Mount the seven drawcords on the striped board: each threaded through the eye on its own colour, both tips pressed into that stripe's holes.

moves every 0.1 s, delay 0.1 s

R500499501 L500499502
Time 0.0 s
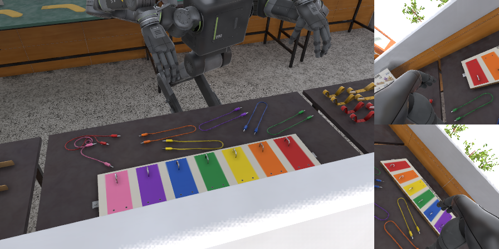C540 R483615452500600500556500417096t515488623i521606624m504606625r487607622l472604602e418587528 L600609476500600500444500583096t515512623i521394624m504394625r487393622l472396602e628608545

Lm500502500
Li498500500m500519499r500511501l500502501
R501498502 Li496500500m500544485r500542494l502524507
Li495500500m501555462r502564467l506554496
Lm502542456r503552448l507562468
Li498500500m502519468r502525456l504538454
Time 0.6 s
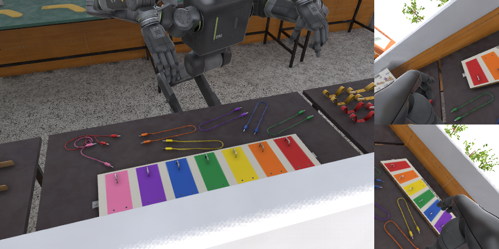C540 R484615453500600501556500417096t515488623i521606624m504606625r487607622l472604602e418587527 L600609476500600500444500583076t515512623i517395624m505447600r488449604l476436606e628608544

Lm501504487l502512462
L501499501m501501494r500500495l500500484
Lm500500495r500499495l501500495
Rm500498500
Ri498500500m500481499r500489501l500498501 Lm500500498
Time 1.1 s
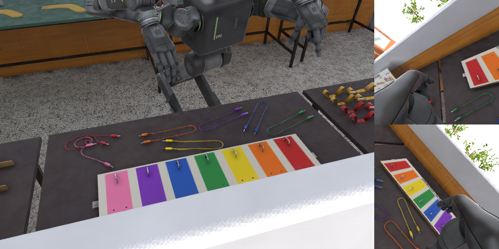C540 R484615453500600501556500417096t515488623i521606624m504606625r487607622l472604602e418587528 L600609476500600500444500583072t515512623i516395624m506456574r490460567l479461560e628608545

Ri496500500m500456485r500458494l502476507 Ll500500499
Ri495500500m502444462r502436467l506446496
Rm502458456r503448447l507438468
Ri498500500m502482468r502476456l504462454
Rl502488462
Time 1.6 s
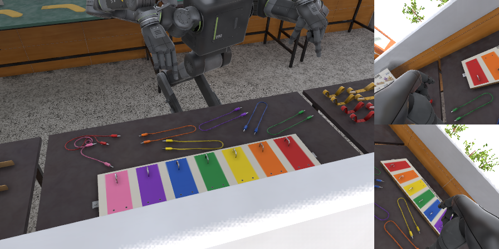C540 R484615453500600501556500417072t515488623i516604624m506545585r490540581l478541587e418587528 L600609476500600500444500583072t515512623i516395624m506456574r490460566l479461560e628608545

Rm500499494l500500484
Ri500499500m500500496r500501495l501500494
Rt500506501i500494501 Lt500494501i500505501
Rt500511501i499489501m500500498 Lt500489501i500511501
Rt500512501i499485498 Lt500489501i500511501
